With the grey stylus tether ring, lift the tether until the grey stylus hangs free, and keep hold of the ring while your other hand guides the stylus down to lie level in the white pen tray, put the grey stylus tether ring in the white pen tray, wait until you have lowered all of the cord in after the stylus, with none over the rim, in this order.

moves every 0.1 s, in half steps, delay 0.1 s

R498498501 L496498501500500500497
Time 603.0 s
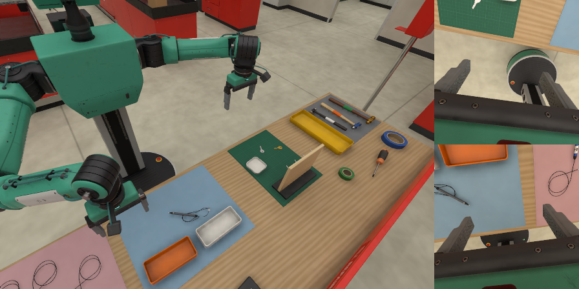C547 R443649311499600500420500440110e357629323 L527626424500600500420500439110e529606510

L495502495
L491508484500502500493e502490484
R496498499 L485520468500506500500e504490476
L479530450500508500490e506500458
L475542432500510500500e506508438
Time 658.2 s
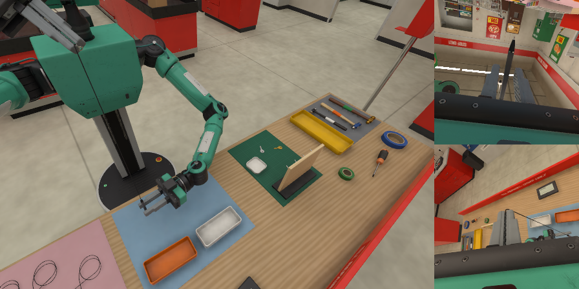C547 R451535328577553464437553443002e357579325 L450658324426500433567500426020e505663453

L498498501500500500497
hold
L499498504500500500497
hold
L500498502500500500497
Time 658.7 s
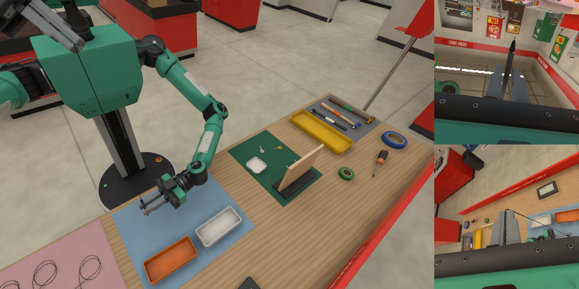C547 R451535328577553464437553443002e357579325 L450658324426501433567500426014e505663453

hold
L498498501500500500497
hold
L500498502498500500497
hold
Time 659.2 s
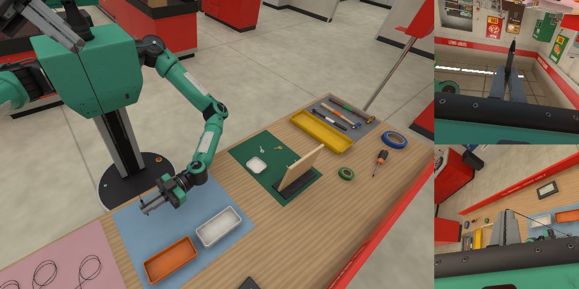C547 R451535328577553464437553443002e357579325 L450658324426501433567500426007e505663453

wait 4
L499498504
hold
hold
L500498502
hold
hold
R497500503 L506498501503500497500
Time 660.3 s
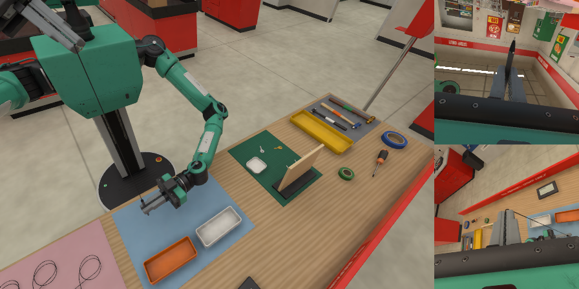C547 R451535328577553464437553443002e357579325 L450658324426500433567500426007e505663453

R493504503 L516500502506502491500
R489510502500500502500 L531500501511502486500
R487514501501500504500 L541504501517502481500
R485520501501500504500 L553504502520502474500
R483526502501500504500 L559506503523502471500e538412488
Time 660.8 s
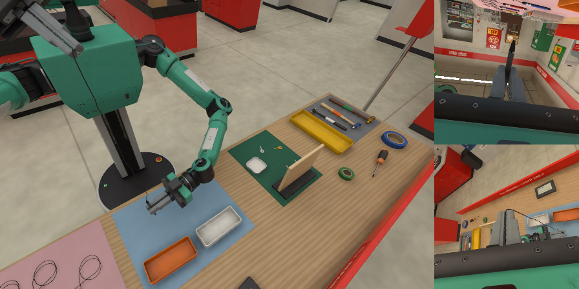C547 R449538328576555464436552443002e356580325 L456659324426512434566499425007e510655452

R481532502501500506500 L563508502524502469500e530412484
R481538502501500506500 L563510502524502469500
R482546500501500504500 L563510502524500469500
R482550500501500504500 L559512502524502469500
R484554500503500507500 L557516501523502471500
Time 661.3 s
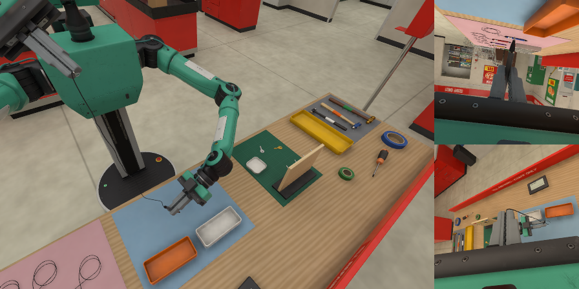C547 R445547328573558464434549444002e352587322 L473661325433545441565498424007e518633450

R484556500e474532490 L555518503523502471500
R485558503501500504500e474536490 L555518503526502469500
R483560502501500506500 L553520502526502469500
R485566501501500506500 L551522502524502469500
R485572501501502506500 L551526504524502469500
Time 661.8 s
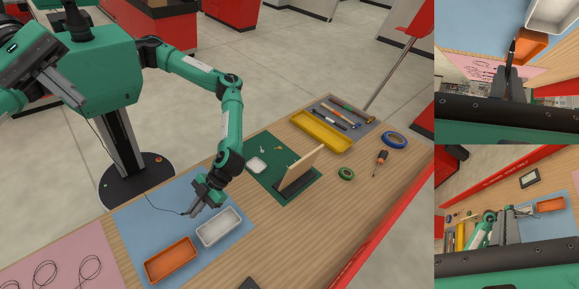C547 R441563327570562465431546444002e346596319 L488666325448574457563499422007e517620442

R487576501503502505500 L549526503524502469500
R487580501503500505500 L545528502524502469500
R487584501501500506500 L542530504524500469500
R487588501501500506500 L540530503524500469500
R489592502501500504500 L536534504524502469500
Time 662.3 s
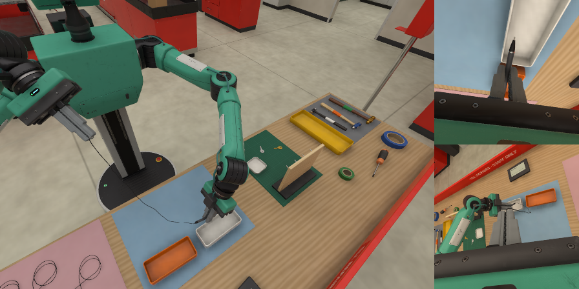C547 R438584327567566465429544445002e339609317 L502674325471593476561499421007e510612431

R491594502501500504500e467554502 L532536503523502471500
R493586503501500504500e466544504 L526532502521502472500
R493572503501500504500e474540504 L522526503518502475500
R495552503501500504500e483530504 L516518504512502482500
R497534503 L509514506509500490500
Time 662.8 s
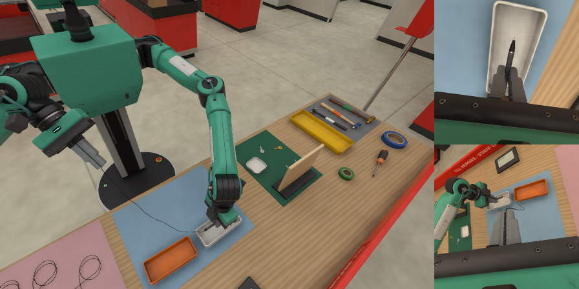C547 R436608326564568465427541446002e330622318 L510683326495600497560500420007e498611419

R499512504 L505502503503500495500
R499504504
hold
hold
hold
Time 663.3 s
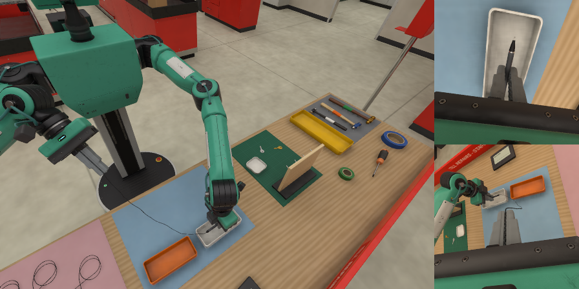C547 R435613327563569466426541446002e328625318 L511685326500600501560501420007e495612416

hold
R503496505 L499498506
hold
hold
L501498504
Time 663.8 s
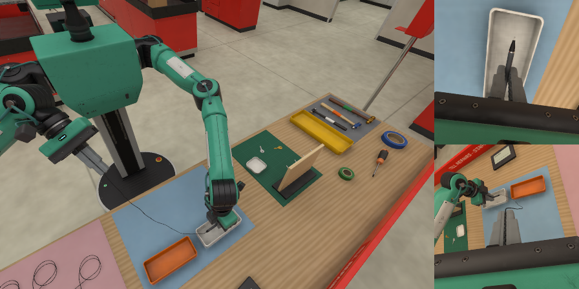C547 R436612327563569466426541446002e329624318 L511685326500600501560501420007e496612416

hold
L499498504
hold
hold
hold
hold
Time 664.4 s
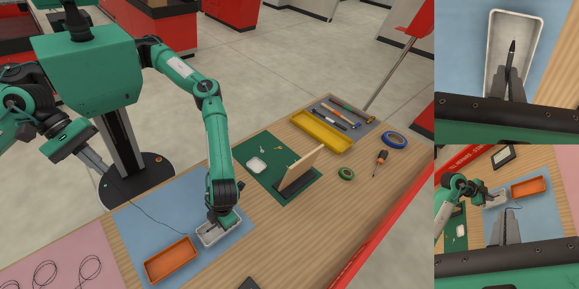C547 R436612327563569466426541446002e329624318 L511685326500600501560501420007e496612416

hold
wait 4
L499502504
L499508504
L499510504
L499510504
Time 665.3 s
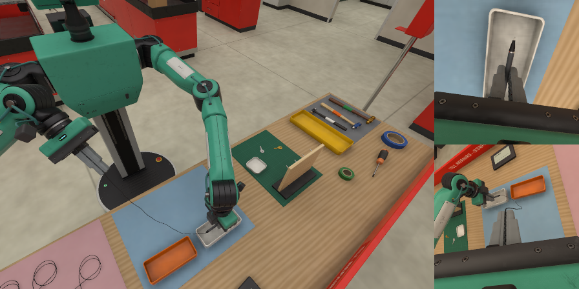C547 R436612327563569466426541446002e329624318 L511687326500600501560501420007e496613416

L499508504
L499508504
L499508504
L499508504
L500508502
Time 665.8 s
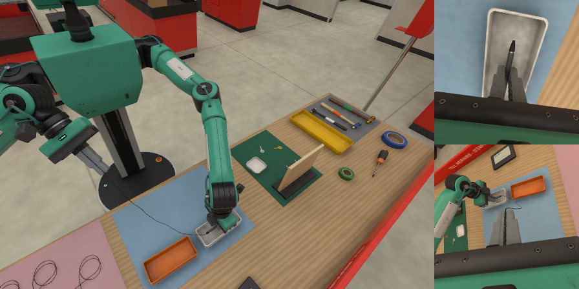C547 R436612327563569466426541446002e329624318 L511690326500600501560501420007e495615416

L499510504
L499510504
L499508504
L499506504
L499506504
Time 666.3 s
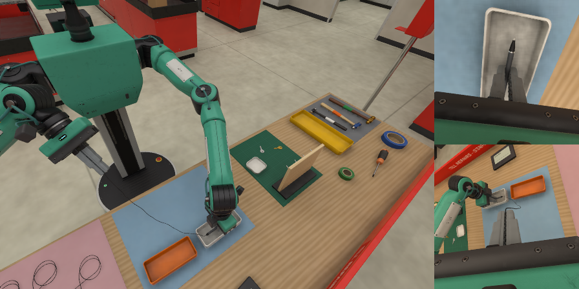C547 R436612327563569466426541446002e329624318 L511692326500600501560501420007e494617415

L499504504
L499498504
hold
hold
hold
